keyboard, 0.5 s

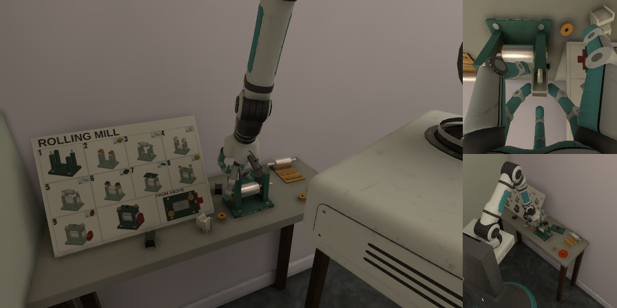R 11 416 701, -16 91 39, -85 -33 42, 67, tips 0 -42 147, 94 -30 142, 12 15 147, -37 51 147, -18 -7 148. Base. Camera 1364, 0 46 89, 100 0 0

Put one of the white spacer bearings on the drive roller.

> f51 x15
